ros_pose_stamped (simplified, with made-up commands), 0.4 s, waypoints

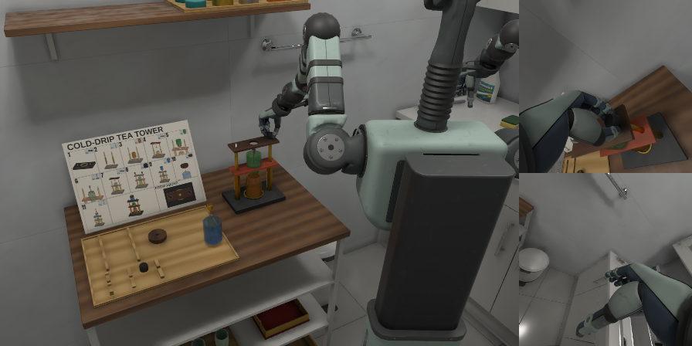R 419 -238 428, 0 0 -100, 100 0 0, 81, tips 13 -10 103, 18 89 104, 3 90 105, -11 90 102. L 525 336 251, -1 2 -100, -66 -75 -1, 16, tips 13 -25 104, 21 -54 106, 5 -53 105, -8 -34 49. Base. Camera -768 360 879, 85 1 -52, 1 -100 0
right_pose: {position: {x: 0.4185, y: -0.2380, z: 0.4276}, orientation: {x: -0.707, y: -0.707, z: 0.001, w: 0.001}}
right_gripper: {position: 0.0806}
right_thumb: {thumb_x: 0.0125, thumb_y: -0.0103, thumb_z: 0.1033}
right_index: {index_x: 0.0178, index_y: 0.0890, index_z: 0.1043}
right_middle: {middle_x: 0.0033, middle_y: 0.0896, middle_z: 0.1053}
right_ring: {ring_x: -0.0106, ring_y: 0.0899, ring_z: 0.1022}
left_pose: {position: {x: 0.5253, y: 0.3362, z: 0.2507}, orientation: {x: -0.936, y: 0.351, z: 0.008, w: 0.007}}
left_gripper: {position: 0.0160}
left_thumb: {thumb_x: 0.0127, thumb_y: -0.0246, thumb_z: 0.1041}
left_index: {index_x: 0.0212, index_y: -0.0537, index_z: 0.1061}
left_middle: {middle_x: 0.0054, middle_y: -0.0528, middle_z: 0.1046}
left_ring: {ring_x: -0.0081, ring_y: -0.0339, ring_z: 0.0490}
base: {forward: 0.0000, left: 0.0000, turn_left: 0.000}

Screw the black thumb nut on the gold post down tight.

right_pose: {position: {x: 0.4184, y: -0.2374, z: 0.4277}, orientation: {x: -0.707, y: -0.707, z: 0.000, w: 0.000}}
left_pose: {position: {x: 0.5244, y: 0.3374, z: 0.2503}, orientation: {x: -0.691, y: 0.723, z: 0.014, w: 0.003}}
left_gripper: {position: 0.0015}
left_thumb: {thumb_x: 0.0137, thumb_y: -0.0422, thumb_z: 0.0983}
left_index: {index_x: 0.0178, index_y: -0.0413, index_z: 0.1024}
left_middle: {middle_x: 0.0050, middle_y: -0.0457, middle_z: 0.1019}
left_ring: {ring_x: -0.0081, ring_y: -0.0344, ring_z: 0.0480}
base: {forward: 0.0000, left: -0.0002, turn_left: 0.000}
